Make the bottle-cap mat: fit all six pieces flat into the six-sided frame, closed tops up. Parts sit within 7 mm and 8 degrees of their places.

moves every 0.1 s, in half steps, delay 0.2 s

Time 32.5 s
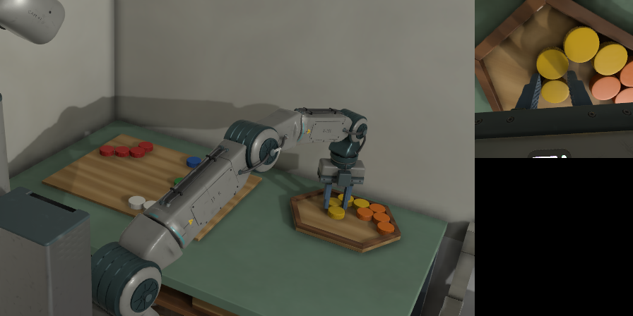C527 R580720613501600499600499506038e517650552

R467474498
R440472498500506500500
R416472496500508500500
R396478495500510500500
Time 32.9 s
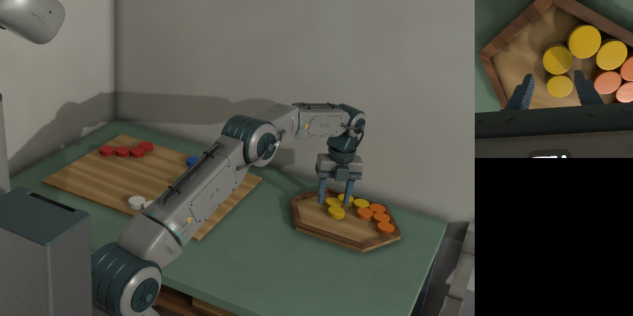C527 R577716613501600499600500505057e515646551

R388486493500510500500
R384494493500510500500
R384496493499510502500e424444485
R383496495499510502500
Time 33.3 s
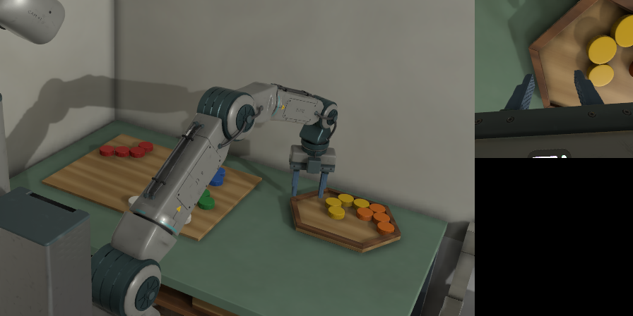C527 R557712612501600500600499498057e501629548

R383496495499510502500
R384498493498510499500
R386504494498510499500
R385508496499510502500
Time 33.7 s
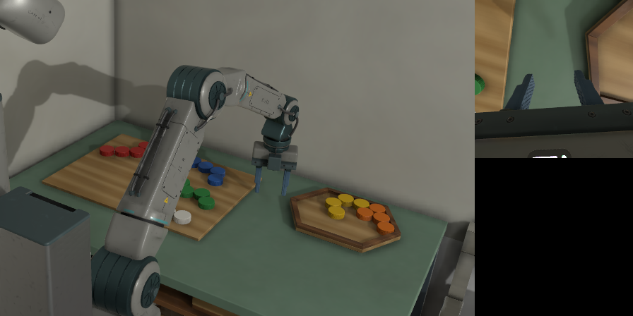C527 R533711610500600500600500491057e486619544

R386512494499510502500
R399512494500508500500
R416514496500506500500
R445514498499506502500
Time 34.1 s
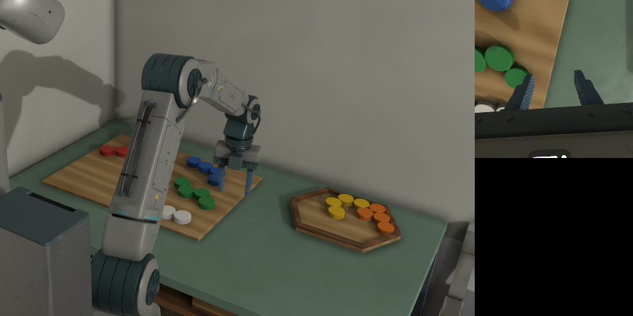C527 R513712609500600500599499485057e475613540

R465514497499504502500
R485508499
hold
hold
